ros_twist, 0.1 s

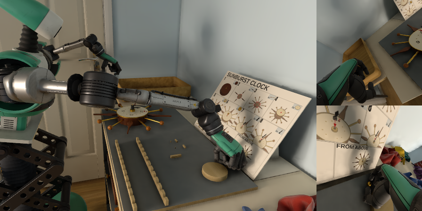R 718 -461 10, -1 -1 -100, 64 -77 0, 10, tips 17 29 107, 18 65 108, 6 43 74, -10 40 66, -21 39 60. L 426 298 168, -1 1 -100, -100 -1 1, 13, tips 18 -27 107, 17 -67 108, 6 -44 74, -10 -40 66, -22 -39 59. Base. Camera 291 -984 457, 30 89 -34, 95 -30 3

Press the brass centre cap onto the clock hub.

right_twist: {linear: {x: 0.000, y: -0.008, z: -0.011}, angular: {x: 0.00, y: 0.00, z: 0.00}}
right_gripper: {position: 0.011}
right_thumb: {thumb_x: 0.000, thumb_y: 0.000, thumb_z: 0.000}
right_index: {index_x: 0.000, index_y: 0.000, index_z: 0.000}
right_middle: {middle_x: 0.000, middle_y: 0.000, middle_z: 0.000}
right_ring: {ring_x: 0.000, ring_y: 0.000, ring_z: 0.000}
right_little: {little_x: 0.000, little_y: 0.000, little_z: 0.000}
left_twist: {linear: {x: 0.000, y: 0.000, z: 0.000}, angular: {x: 0.00, y: 0.00, z: 0.00}}
left_gripper: {position: 0.013}
left_thumb: {thumb_x: 0.000, thumb_y: 0.000, thumb_z: 0.000}
left_index: {index_x: 0.000, index_y: 0.000, index_z: 0.000}
left_middle: {middle_x: 0.000, middle_y: 0.000, middle_z: 0.000}
left_ring: {ring_x: 0.000, ring_y: 0.000, ring_z: 0.000}
left_little: {little_x: 0.000, little_y: 0.000, little_z: 0.000}
cmd_vel: {linear: {x: 0.000, y: 0.000}, angular: {z: 0.00}}
